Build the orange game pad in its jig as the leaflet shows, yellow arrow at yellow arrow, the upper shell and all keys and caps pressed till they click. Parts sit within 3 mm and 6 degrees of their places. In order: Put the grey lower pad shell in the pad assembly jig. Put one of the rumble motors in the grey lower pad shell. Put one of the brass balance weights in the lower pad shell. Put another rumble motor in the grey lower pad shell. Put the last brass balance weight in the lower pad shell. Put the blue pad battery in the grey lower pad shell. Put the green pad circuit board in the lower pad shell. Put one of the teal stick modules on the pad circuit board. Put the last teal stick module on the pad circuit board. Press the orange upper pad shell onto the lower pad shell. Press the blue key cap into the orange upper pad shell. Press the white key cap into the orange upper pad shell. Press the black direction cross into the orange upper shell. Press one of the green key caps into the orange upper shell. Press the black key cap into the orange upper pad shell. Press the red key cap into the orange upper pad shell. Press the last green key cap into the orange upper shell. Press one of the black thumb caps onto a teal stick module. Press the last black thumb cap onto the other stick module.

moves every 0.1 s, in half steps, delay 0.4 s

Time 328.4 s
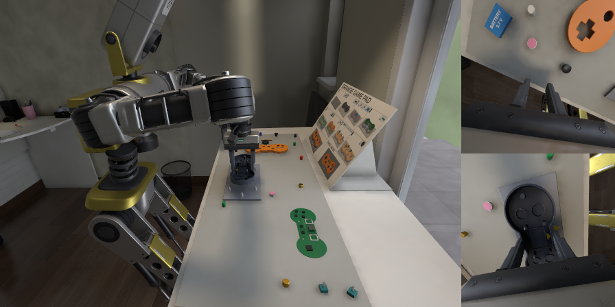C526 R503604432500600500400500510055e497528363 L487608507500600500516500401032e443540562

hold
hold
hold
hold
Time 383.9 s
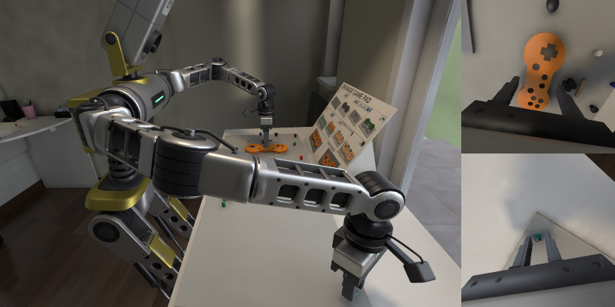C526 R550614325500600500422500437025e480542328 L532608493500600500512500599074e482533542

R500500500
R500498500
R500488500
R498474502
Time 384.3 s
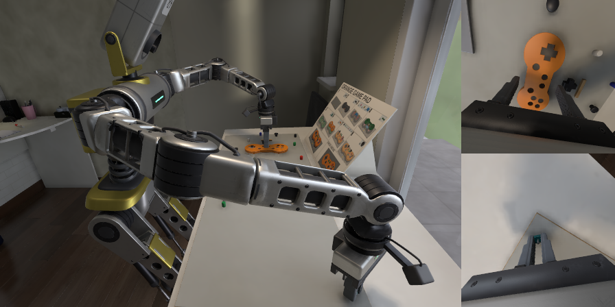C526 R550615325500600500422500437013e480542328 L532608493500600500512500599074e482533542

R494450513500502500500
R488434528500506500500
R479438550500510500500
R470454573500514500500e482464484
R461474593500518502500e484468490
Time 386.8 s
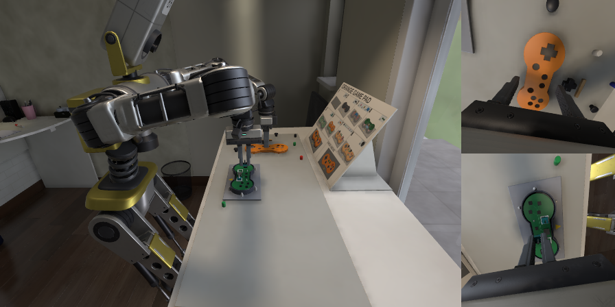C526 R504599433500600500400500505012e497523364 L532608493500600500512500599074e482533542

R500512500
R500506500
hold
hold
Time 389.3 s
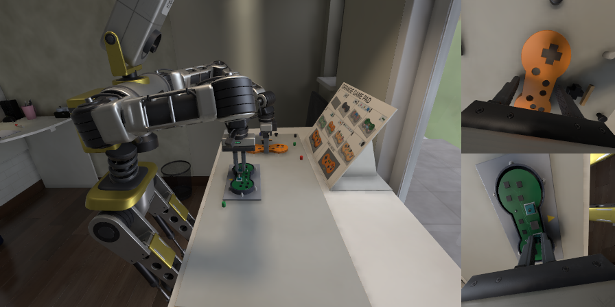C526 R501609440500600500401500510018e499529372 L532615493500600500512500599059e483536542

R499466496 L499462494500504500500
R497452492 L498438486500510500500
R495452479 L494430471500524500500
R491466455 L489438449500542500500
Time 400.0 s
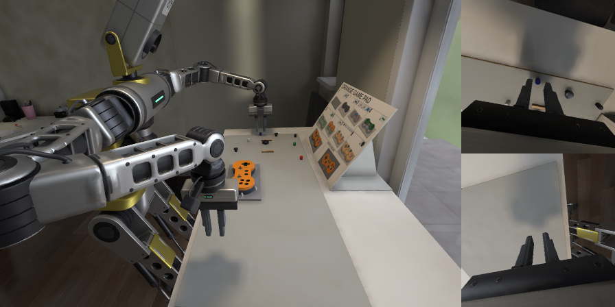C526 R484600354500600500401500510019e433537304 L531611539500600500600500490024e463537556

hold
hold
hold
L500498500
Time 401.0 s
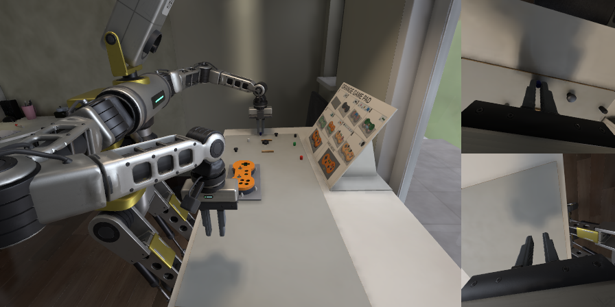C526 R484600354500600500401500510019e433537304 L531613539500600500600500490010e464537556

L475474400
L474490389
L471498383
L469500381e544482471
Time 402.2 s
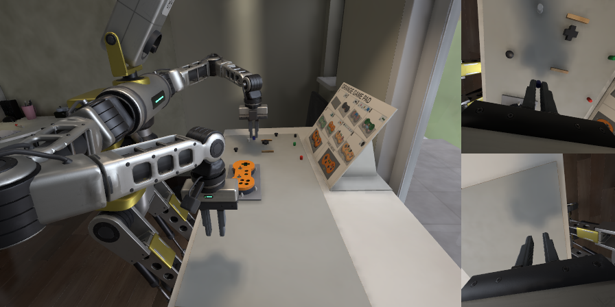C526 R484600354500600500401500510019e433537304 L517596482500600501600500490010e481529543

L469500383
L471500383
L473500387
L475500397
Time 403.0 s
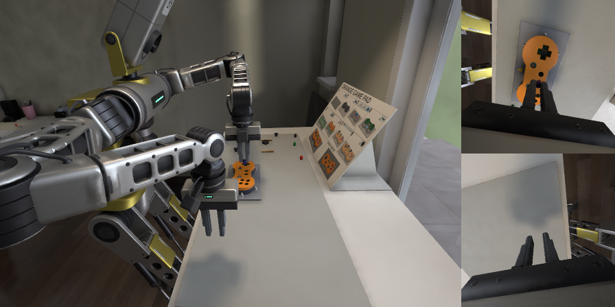C526 R484600354500600500401500510019e433537304 L504597430500600501600500490010e503526500

L499516496
L500512500
hold
hold
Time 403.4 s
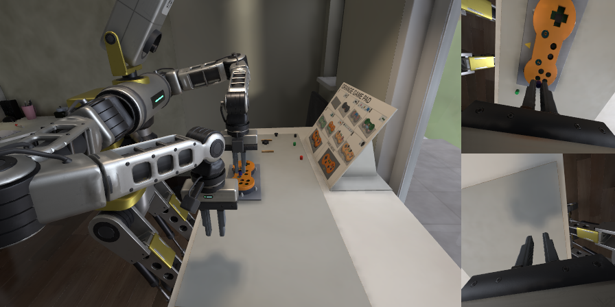C526 R484600354500600500401500510019e433537304 L501598416500600500600500490010e504527486

L500500500
hold
hold
hold
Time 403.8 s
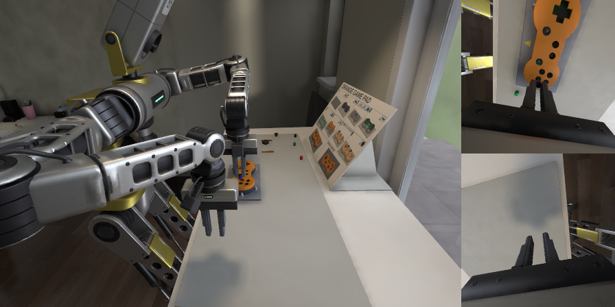C526 R484600354500600500401500510019e433537304 L500600416500600500600500490010e504528486

hold
L500504500
L500508500
L502514500
L502518500
L500522500
L498522500
L500516500
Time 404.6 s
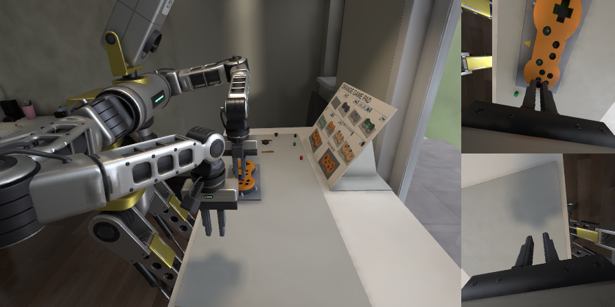C526 R484600354500600500401500510019e433537304 L500601416500600500600500490010e504529486

L500508500
L500504500
hold
hold
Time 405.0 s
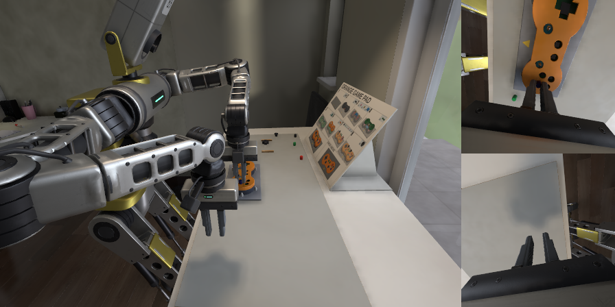C526 R484600354500600500401500510019e433537304 L500606416500600500600500490010e504531485

L500506500
L500510500
L500514500
L500516500
hold
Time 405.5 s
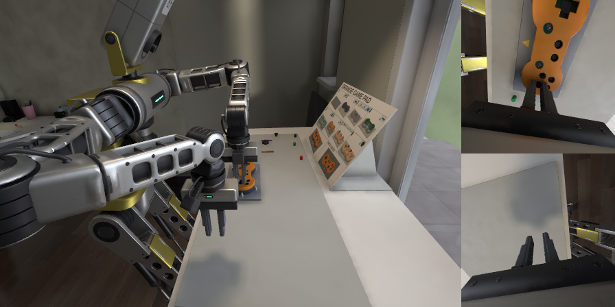C526 R484600354500600500401500510019e433537304 L501606416500600500600500490010e504532485

hold
L500512500
L500508500
L500504500
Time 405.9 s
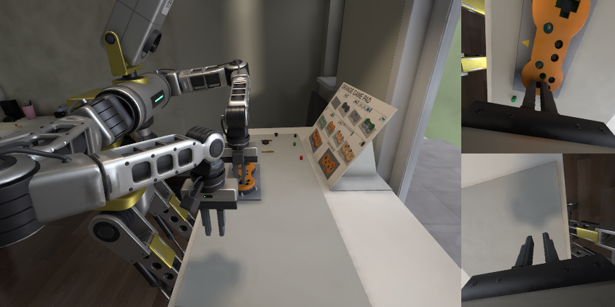C526 R484600354500600500401500510019e433537304 L501607415500600500600500490010e504532485

L500502500
hold
hold
L500502500500500500510
L500502500500500500506
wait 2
L500494500
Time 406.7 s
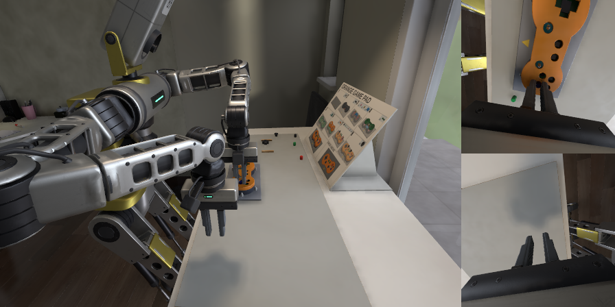C526 R484600354500600500401500510019e433537304 L501607415500600500600500490011e504532485

L500486500
L501478504
L501470508
L503472524
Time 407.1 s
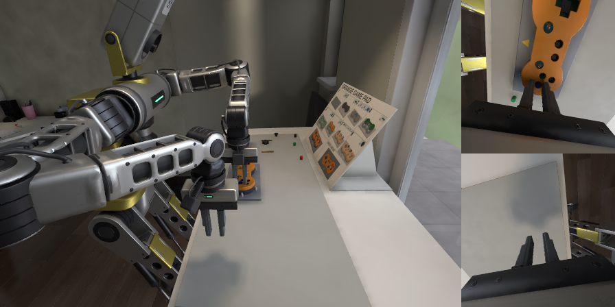C526 R484600354500600500401500510019e433537304 L501607415500600500600500490017e504532485

L507486546
L510496571500500500507
L514500597
L514500613
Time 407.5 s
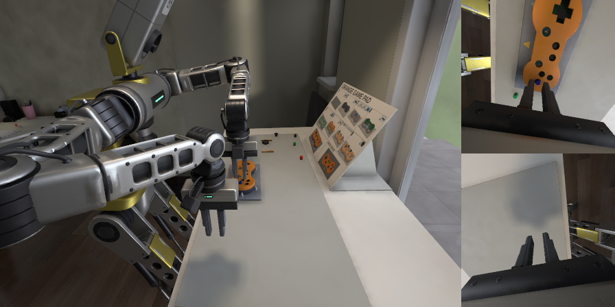C526 R484600354500600500401500510019e433537304 L501601417500600500600500490017e504529486

L515500617e468492614
L515500619e457492609
L516500621
L518500621
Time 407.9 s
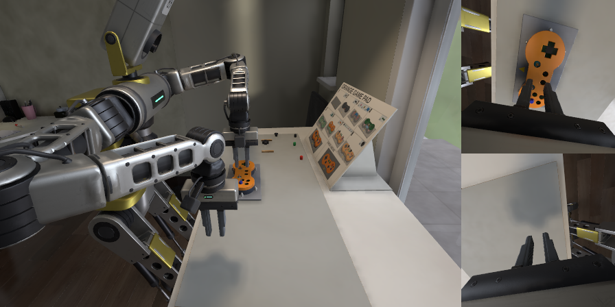C526 R484600354500600500401500510019e433537304 L503600435500600500600500490024e503528502

L518502621
L516502621
L516500621
L518500621e419512566
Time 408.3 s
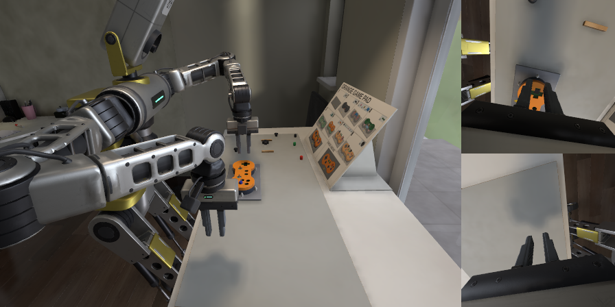C526 R484600354500600500401500510019e433537304 L506600461500600499600500490024e493527527

L518500621e421510554
L515500615
L514500609
L514502593
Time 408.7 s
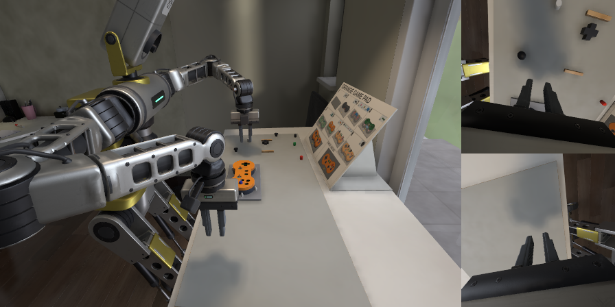C526 R484600354500600500401500510019e433537304 L510600488500600499600500490024e476530547

L510508567
L506520542
L503530520
L501530506
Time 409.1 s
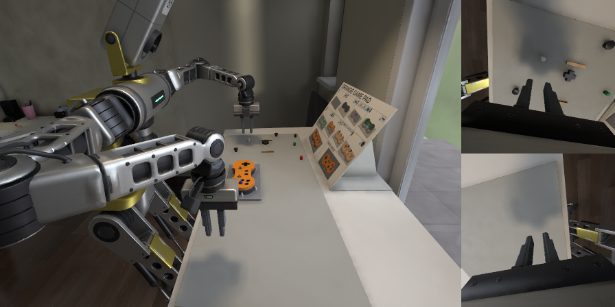C526 R484600354500600500401500510019e433537304 L513600513500600499600500490024e459534558

L500524500
L502514498
L500506500
hold
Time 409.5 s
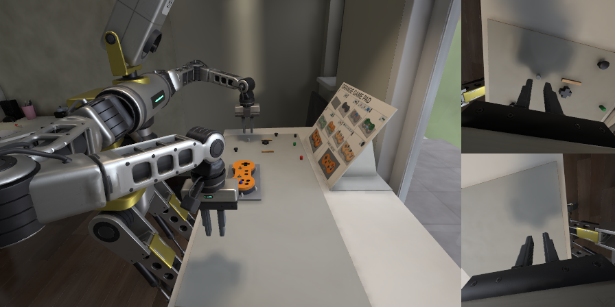C526 R484600354500600500401500510019e433537304 L514605521500600500600500490024e454536559

hold
hold
hold
hold
hold
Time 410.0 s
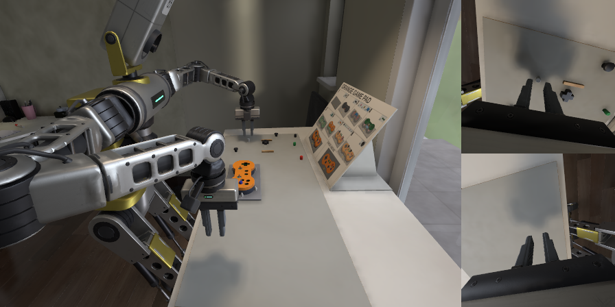C526 R484600354500600500401500510019e433537304 L514608521500600500600500490024e455536559

L500504500
L500510502
L500520502
L502524500
L500520500
L500514500
hold
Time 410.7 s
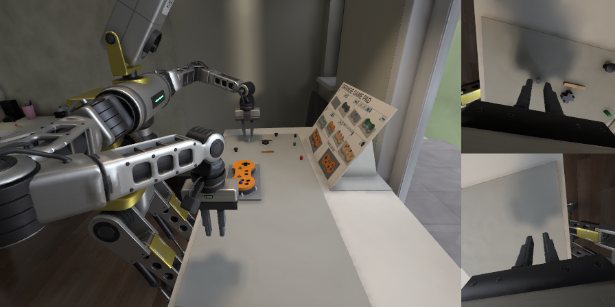C526 R484600354500600500401500510019e433537304 L514609521500600500600500490024e455537559

L500502500500500500476
hold
hold
hold
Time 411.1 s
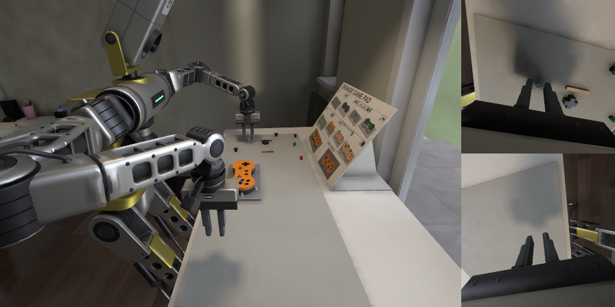C526 R484600354500600500401500510019e433537304 L514613521500600500600500490024e456537559

L500498500
L500488500
L500472498
L498450486
L498434470
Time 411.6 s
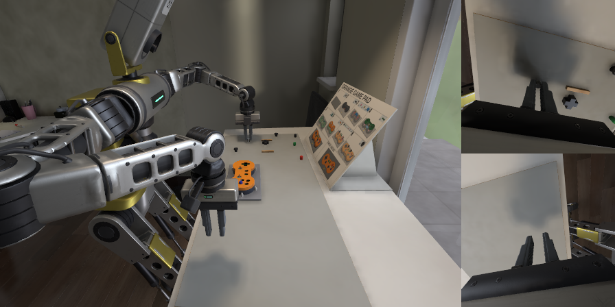C526 R484600354500600500401500510019e433537304 L514613521500600500600500490010e456537559

L494438444e519474491
L490452421
L487472399
L485492385
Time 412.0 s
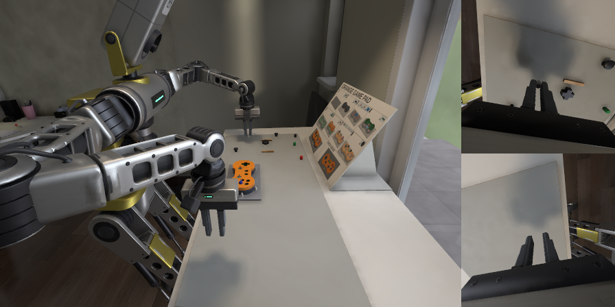C526 R484600354500600500401500510019e433537304 L514605519500600500600499490010e455537559

L484500379
L484500379e582476438
L484500379e582476425
L484500379e579482416
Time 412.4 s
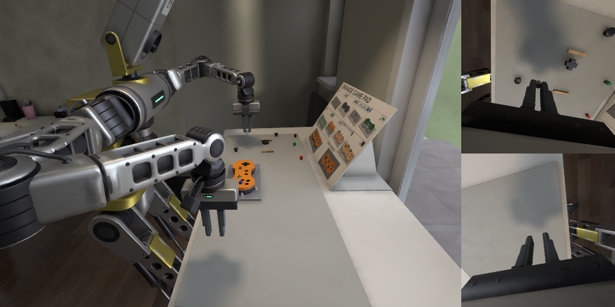C526 R484600354500600500401500510019e433537304 L512596500500600500600500490010e463531555

L484500379e573488406
L487500381e566492397
L484500379e557494393
L484500379e547496390
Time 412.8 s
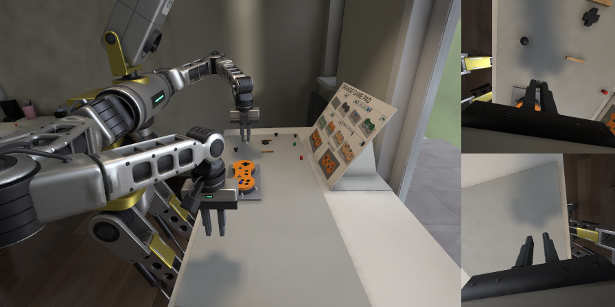C526 R484600354500600500401500510019e433537304 L508596473500600501600500490010e482526541

L485500383
L486500391
L489500409
L492504432
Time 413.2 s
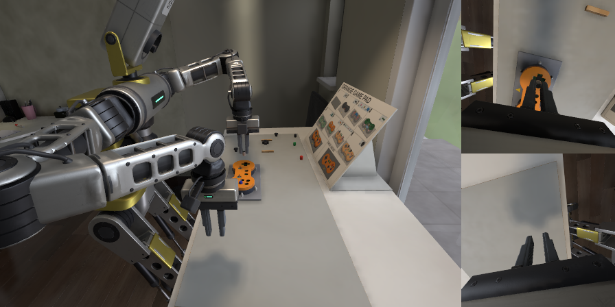C526 R484600354500600500401500510019e433537304 L505596446500600501600500490010e497524519

L496510460
L499516480
L499516494
L500512500
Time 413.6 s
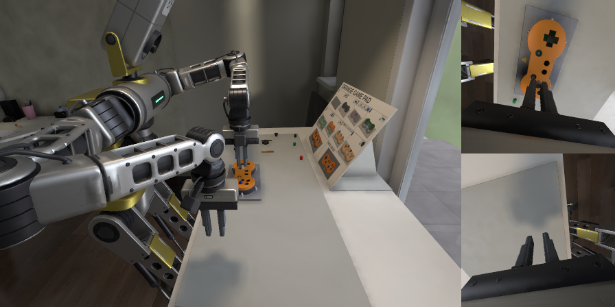C526 R484600354500600500401500510019e433537304 L502597424500600501600500490010e503525496

L500506500
hold
hold
hold
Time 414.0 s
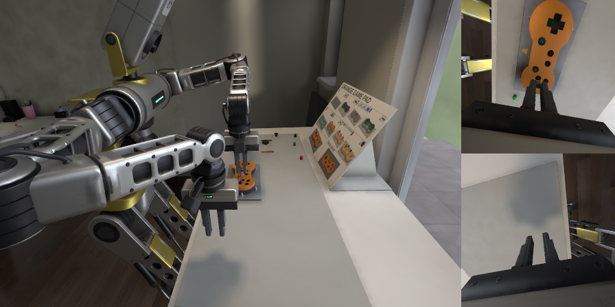C526 R484600354500600500401500510019e433537304 L502600420500600500600500490010e504527490

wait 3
L500504502
L500508502
L500514502
L500520500
L500522500
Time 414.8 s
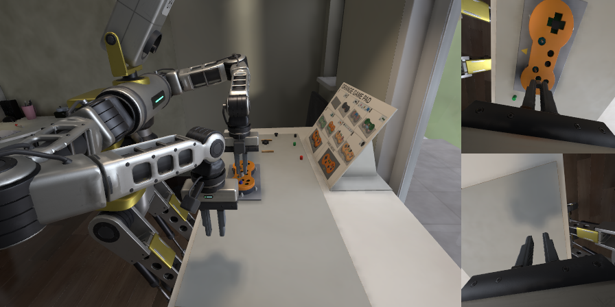C526 R484600354500600500401500510019e433537304 L502600420500600500600500490010e504527490

L500520500
L500516500
L500510500
hold
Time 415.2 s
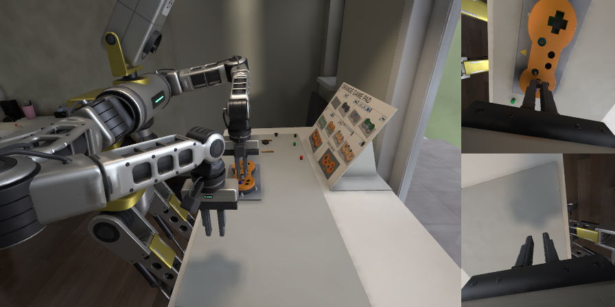C526 R484600354500600500401500510019e433537304 L502604420500600500600500490010e504529490

hold
L500506500
L500510500
L500514500
L500516500
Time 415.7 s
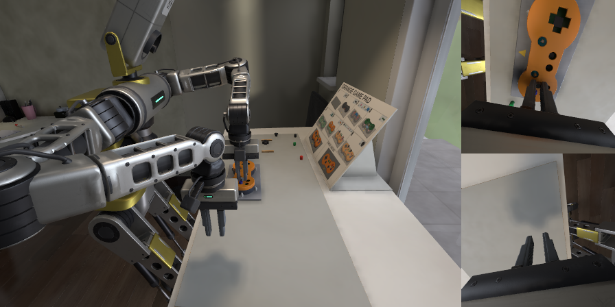C526 R484600354500600500401500510019e433537304 L502606420500600500600500490010e504531489

hold
L500514500
L500512500
L500508500
L500504500
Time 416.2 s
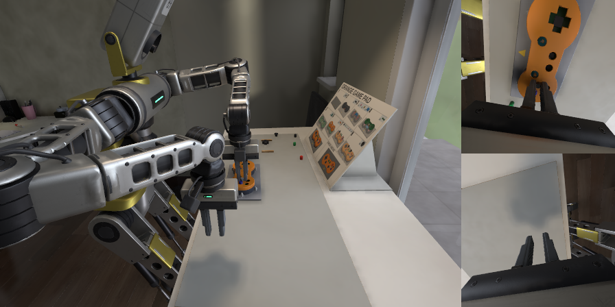C526 R484600354500600500401500510019e433537304 L502607420501600500600499490010e504531489

L500502500
hold
hold
L500502500500500500510
L500502500500500500507
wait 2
L500494500
L500486500
